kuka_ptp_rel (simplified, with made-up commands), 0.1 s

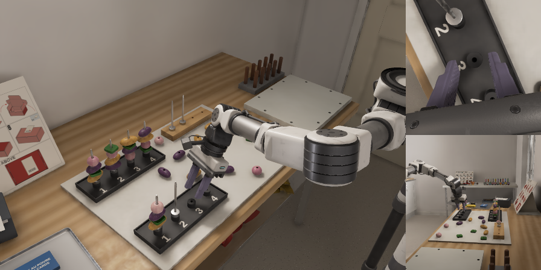R joints -79 103 106 121 -68 -78 68, 663 238 901, 18 39 -90, 91 -42 0, 38. Torso joints 671. Base. Camera 304 924 1643, 36 -73 -58, -88 -47 5

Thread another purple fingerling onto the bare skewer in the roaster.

PTP_REL {A1 0.92, A2 0.01, A3 -0.09, A4 2.51, A5 0.71, A6 0.45, A7 0.67}
